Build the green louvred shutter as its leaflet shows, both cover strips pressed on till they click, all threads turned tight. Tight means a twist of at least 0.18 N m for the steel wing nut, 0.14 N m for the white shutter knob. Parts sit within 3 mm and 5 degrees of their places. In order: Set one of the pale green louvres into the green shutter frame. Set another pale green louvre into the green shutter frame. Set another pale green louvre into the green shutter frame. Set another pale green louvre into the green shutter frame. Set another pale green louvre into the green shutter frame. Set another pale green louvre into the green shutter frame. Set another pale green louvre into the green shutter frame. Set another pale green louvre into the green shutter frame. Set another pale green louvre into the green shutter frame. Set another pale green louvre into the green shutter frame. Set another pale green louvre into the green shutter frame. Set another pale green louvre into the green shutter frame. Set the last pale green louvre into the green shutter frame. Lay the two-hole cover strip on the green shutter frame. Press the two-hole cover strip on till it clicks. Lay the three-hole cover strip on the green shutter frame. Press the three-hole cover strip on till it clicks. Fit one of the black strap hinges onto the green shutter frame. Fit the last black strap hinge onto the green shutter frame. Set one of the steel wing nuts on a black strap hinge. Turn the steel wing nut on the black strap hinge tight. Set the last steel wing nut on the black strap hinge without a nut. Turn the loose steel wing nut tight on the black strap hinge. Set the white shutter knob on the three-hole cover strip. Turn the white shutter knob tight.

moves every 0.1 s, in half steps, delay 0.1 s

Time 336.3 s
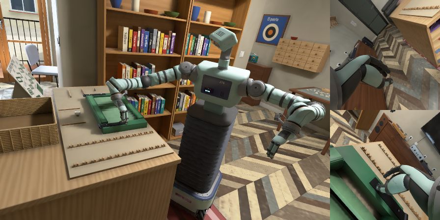C524 R461628496500600500562500421015t519534604i518576605m504547606e477594574 L632604418500600500576500565012t512473604i520449605m506448605e702571479

Rt498513494m500493497
Rt497512494
hold
hold
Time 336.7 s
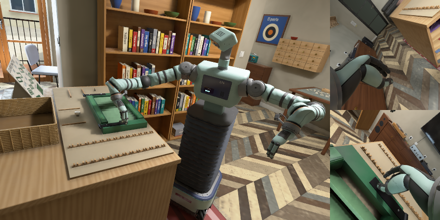C524 R461628496500600500562500421012t520537603i518576605m503546605e477594574 L632604418500600500576500565012t512473604i520449605m506448605e702571479

R497502495500532500500
R495502493500566500500
R497502495500576500500e494506562
R497502495498574500500
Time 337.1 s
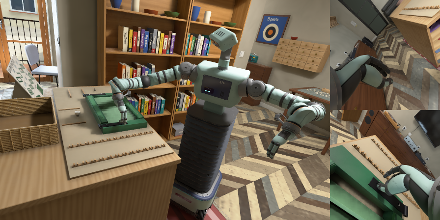C524 R461628496499600501533501406011t520537603i518576605m503545605e477596583 L632604419500600500576500565012t512473604i520449605m506448605e702571479

R497504493498574500500t498499501m500502501
R497504493498570500500t497498502m501503501
R495504495498544500500t497500501m501504501
Rt497505499m501503500
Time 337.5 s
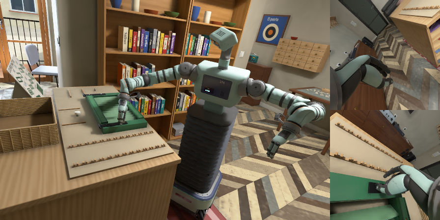C524 R461627495499600500482500402018t518531605i518576605m504548606e476595588 L632604418500600500576500565012t512473604i520449605m506448605e702571479

Rt498509497m500500499
Rt500513494m499498499
R495506497500504498500t502515493
R495506497500528498500t502516492
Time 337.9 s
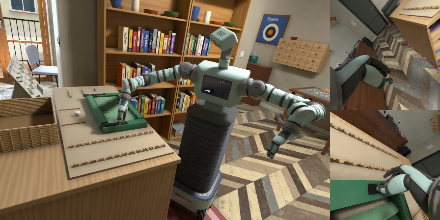C524 R461627495500600500479500402017t518533604i518576605m504548605e476596589 L632604419500600500576500565012t512473604i520449605m506448605e702571479

R493504495502546500500t502519491m500497500
R493502495500534502500t502521489m500495500
Rt502523488m501493499
R493504495m501491497
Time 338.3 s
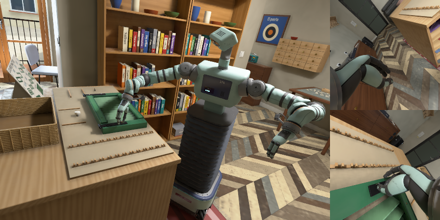C524 R461628495499600500456499410015t518535603i518576605m503549607e476595589 L632604418500600500576500565012t512473604i520449605m506448605e702571479

Rt502522489m501489495
R495504495500506498500m500488494
R495504495502528498500
R495504495502546500500
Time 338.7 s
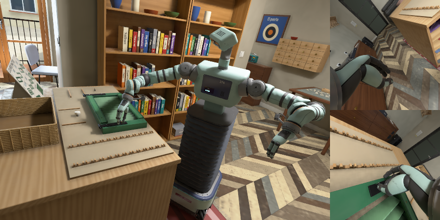C524 R461628495500600500452500412013t518536603i518576605m503548606e476595588 L632604419500600500576500565012t512473604i520449605m506448605e702571479

R493504495500534500500
R493502495500514500500
hold
R493504496
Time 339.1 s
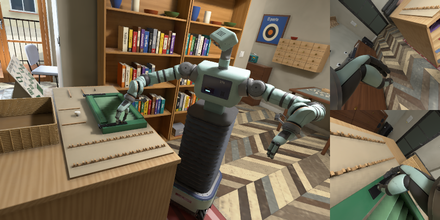C524 R462628495499600500436499423014t517535603i518576605m502548606e476595586 L632604418500600500576500565012t512473604i520449605m506448605e702571479

Rt505504498m500505500
Rt509480500m499509500
Rt513482498m499512500
Rt513483497m500506500
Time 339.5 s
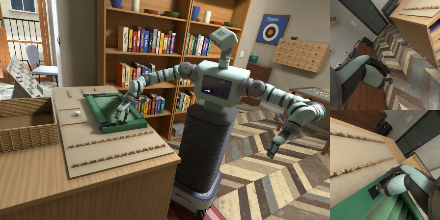C524 R461627495499600500436499424030t525523603i518576605m502556606e476595586 L632604418500600500576500565012t512473604i520449605m506448605e702571479

Rt499493500m501499500
Rt491501502m501496499
Rt489505503m501497499
hold
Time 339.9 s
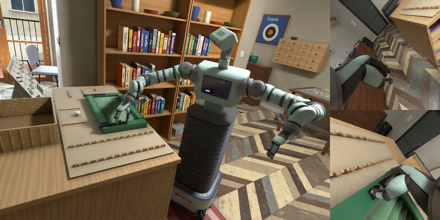C524 R461627495499600500436499424034t522518604i518576605m503555606e476595586 L632604418500600500576500565012t512473604i520449605m506448605e702571479

Rt497504501
hold
hold
hold
hold
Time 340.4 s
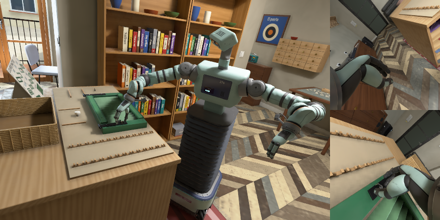C524 R461627495499600500436500424030t519522605i518576605m503555605e476595586 L632604418500600500576500565012t512473604i520449605m506448605e702571479

R498506500
hold
hold
hold
R496486499500494498500
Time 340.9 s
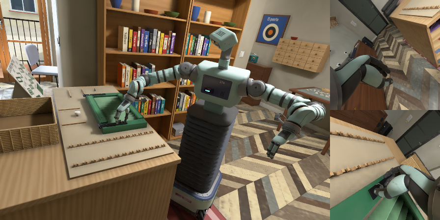C524 R461628495499600500436500424030t519522605i518576605m503555605e476595586 L632604418500600500576500565012t512473604i520449605m506448605e702571479

R493470503500488498500
R488478508500472500500
R486494509500456500500e495490524
R484502511500450500500e498494522
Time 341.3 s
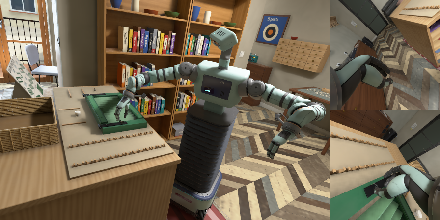C524 R460622497499600500453500412030t519522605i518576605m503555605e475593590 L632604418500600500576500565012t512473604i520449605m506448605e702571479

R484504511500448498500e497492518
R485502513500448498500
R485502513500448500500
R483502513500448500500
